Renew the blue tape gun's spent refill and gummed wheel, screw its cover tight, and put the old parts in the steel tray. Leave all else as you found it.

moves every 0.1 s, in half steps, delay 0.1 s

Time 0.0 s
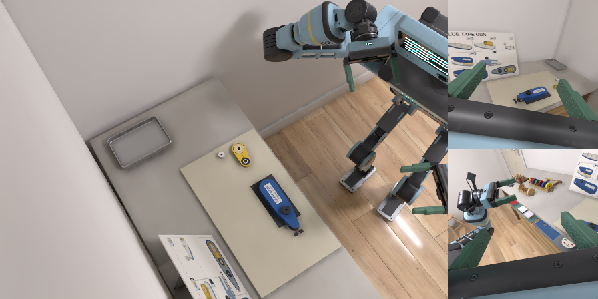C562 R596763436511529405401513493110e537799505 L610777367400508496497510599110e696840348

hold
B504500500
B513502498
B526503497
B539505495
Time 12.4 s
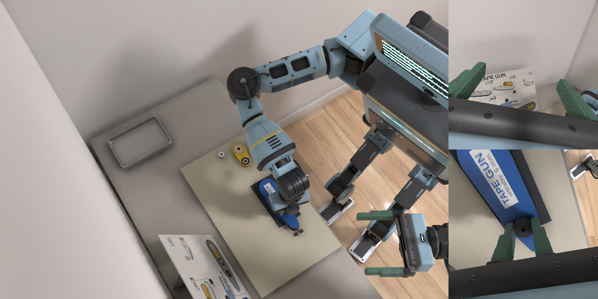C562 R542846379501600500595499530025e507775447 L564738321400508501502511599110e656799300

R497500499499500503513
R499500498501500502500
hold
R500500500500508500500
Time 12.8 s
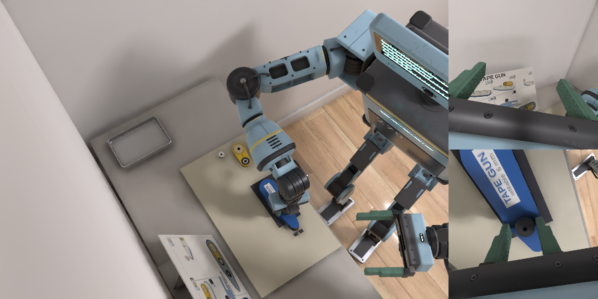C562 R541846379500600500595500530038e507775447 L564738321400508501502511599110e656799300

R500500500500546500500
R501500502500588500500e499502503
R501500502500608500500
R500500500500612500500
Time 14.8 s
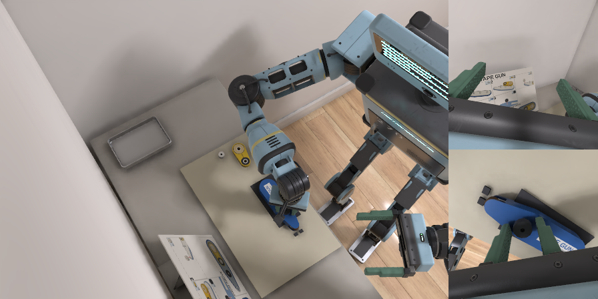C562 R541846379500600500405500532038e510789449 L564738321400508501502511599110e656799300

R502500499500614500500
R502500499500614500500
R500500500501612502500
R501500502501612502500
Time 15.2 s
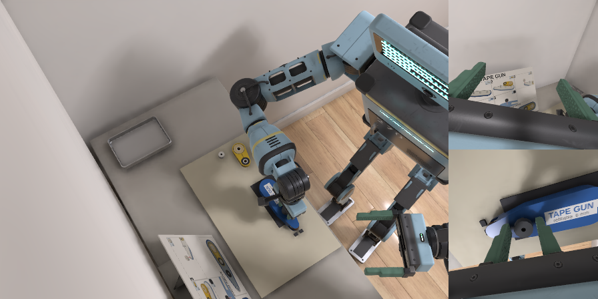C562 R541846379500600500461500592038e511794450 L564738321400508501502511599110e656799300

R501502502500612500500e508518503
R500500500500612500500
R500500500501612502500
R500500500503606501500
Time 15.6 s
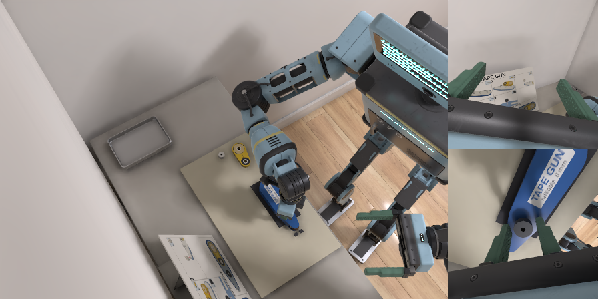C562 R541846379500600500551500586038e514799451 L564738321400508501502511599110e656799300

R500500500500566500500
R500500500500524500500
hold
hold
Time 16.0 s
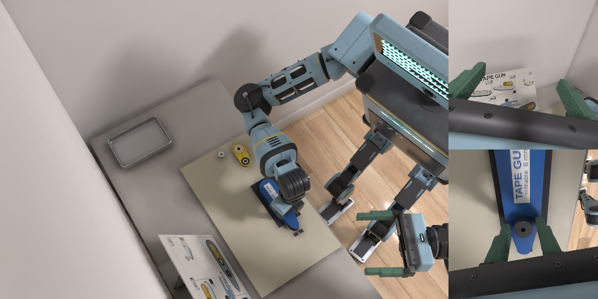C562 R541846379500600500574500567038e515802451 L564738321400508501502511599110e656799300

R500500500500500500462
hold
hold
hold
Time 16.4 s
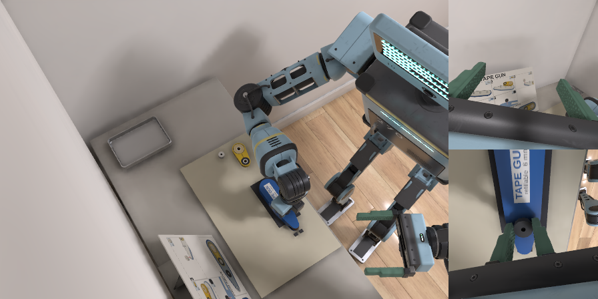C562 R541846379500600500574500567027e515801451 L564738321400508501502511599110e656799300

R500500500500492500500
R500500500500452500500
R500500500500412500500
R500500500499392498500e487472499
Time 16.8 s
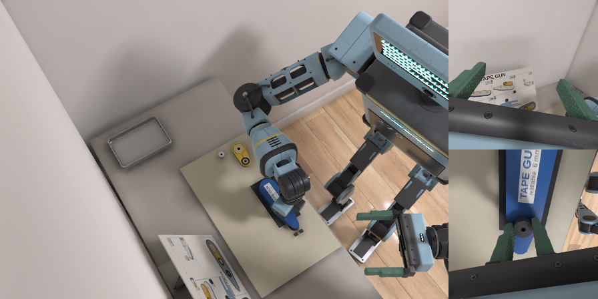C562 R541846379500600500556500583027e514801451 L564738321400508501502511599110e656799300

R500500500499388498500
R499500498499388498500
R499500498499388498500
R499500498499388498500
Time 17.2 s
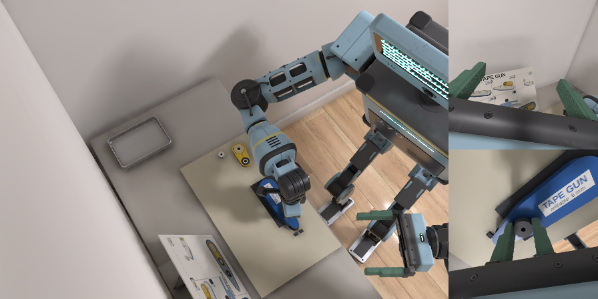C562 R541846379500600501478499597027e512795450 L564738321400508501502511599110e656799300

R500500500497388499500
R500500500497386499500e491474500
R500500500499386498500
R498500501499388498500
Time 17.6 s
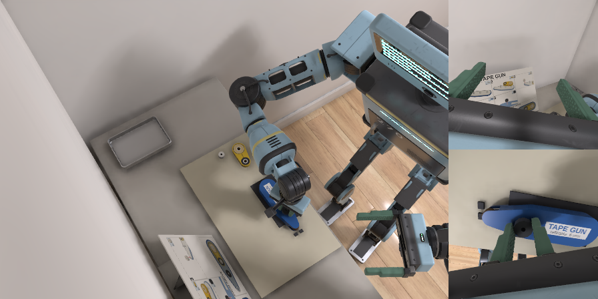C562 R541846379500600500413500548027e510791450 L564738321400507501502511599110e656799300

R500500500499388498500
R500500500500388500500
R498500501500388500500
R497500499499386498500e494478496
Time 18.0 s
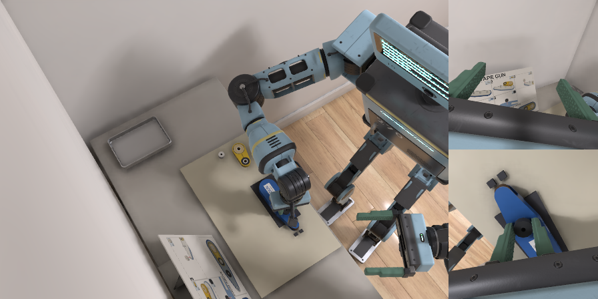C562 R541846379500600500405500468027e509787449 L564738321400508501502511599110e656799300

R497500499500386500500
R498500501500388500500
R497500499500388500500
R497500499500388500500
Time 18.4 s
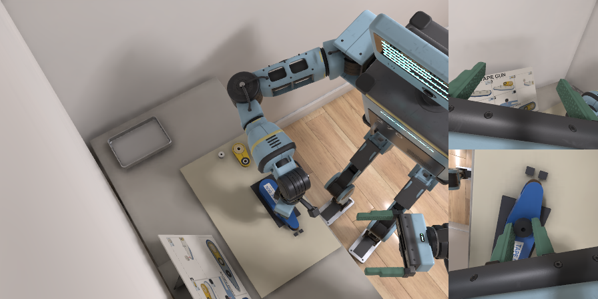C562 R541846379501600500470500405027e508782448 L564738321400508501502511599110e656799300

R497500499500388500500e498480495
R497500499498388501500
R497500499498386501500
R497500499499386503500
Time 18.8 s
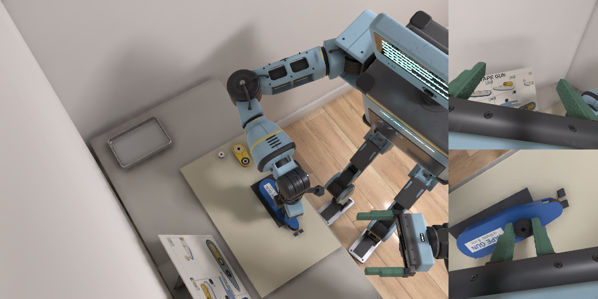C562 R542846379501600500541500409027e508780448 L564738321400507501502511599110e656799300

R497500499501388502500
R497500497501388502500
R497500497501388502500e499480492
R497500497499388503500
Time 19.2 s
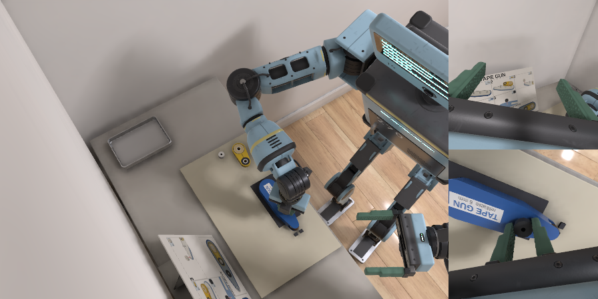C562 R542846379501600500595499469027e507777447 L564738321400508501502511599110e656799300

R497500497499394503500
R497500497501432502500
hold
hold
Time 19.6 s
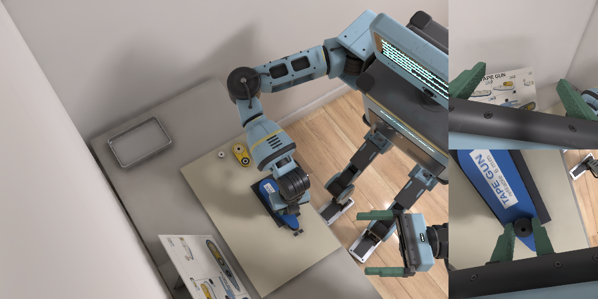C562 R542846379501600501595499530027e507774446 L564738321400507501502511599110e656799300

hold
R500500500500500500500
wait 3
R500500500500500500515
R500500500500500500511
hold
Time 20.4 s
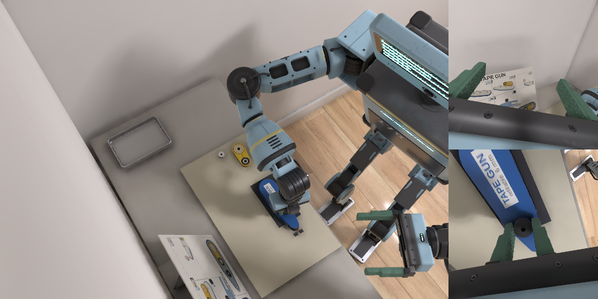C562 R542846379501600501595499530028e507774446 L564738321400508501502511599110e656799300

hold
R499500498500518500500
R499500498501556502500
R500500500501590502500
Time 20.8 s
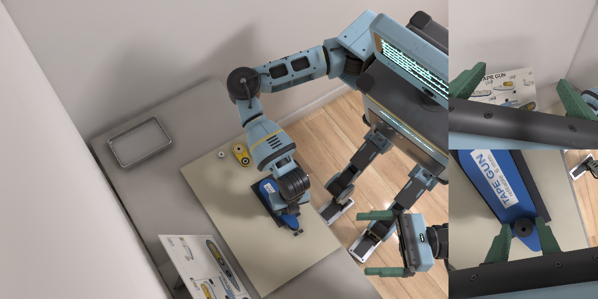C562 R541846379501600501597499525038e507775446 L564738321400508501502511599110e656799300

R500500500501606502500
R500502500500610500500
R500500500500610500500
R501500502500612500500e500508504
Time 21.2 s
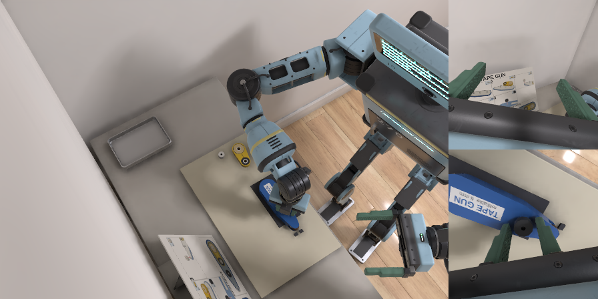C562 R541846379500600501589500455038e508778447 L564738321400508501502511599110e656799300

R500500500500612500500
R500500500500610500500
R500500500501610502500
R500500500501612502500
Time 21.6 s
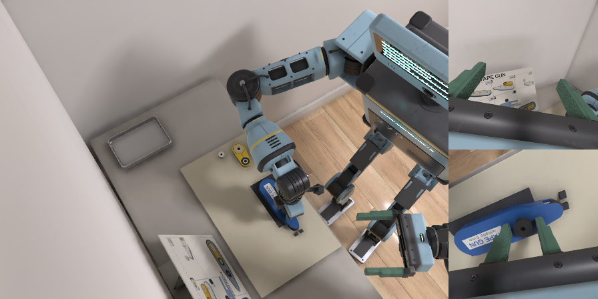C562 R541846379501600500527500404038e508780448 L564738321400508501502511599110e656799300

R500502500500612500500
R500502500500610500500
R500500500500610500500
R500500500501610502500e503510503
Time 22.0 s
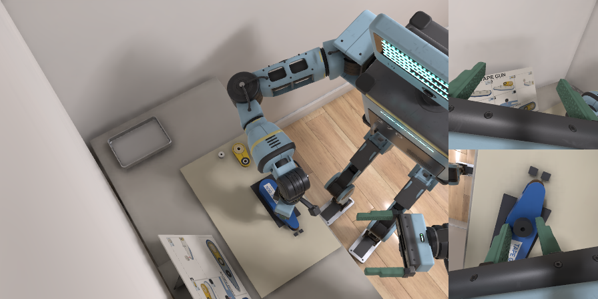C562 R541846379501600500448500415038e508784449 L564738321400508501502511599110e656799300

R500500500501612502500
R502500499500612500500
R501502502500610500500
R500500500501610502500
